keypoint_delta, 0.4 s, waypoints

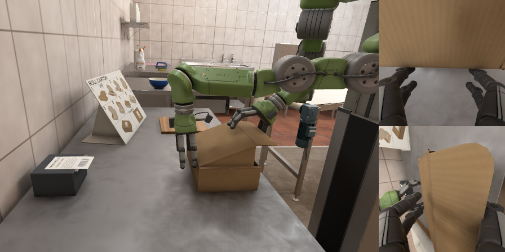R 198 296 804, -70 71 -10, 70 71 9, 80, tips 18 -48 147, 18 48 147, -18 48 147, -18 -48 146. L 7 353 725, 8 100 1, 13 0 -99, 106, tips 18 61 147, 18 -61 147, -18 -61 147, -18 60 147. Base. Camera 404, 2 33 95, 100 -5 0

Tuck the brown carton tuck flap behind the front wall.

R463492495505506502500498501t500500500i500500500m500500500r500500500 L500501500500500504502500496t500499500i500500500m500500500
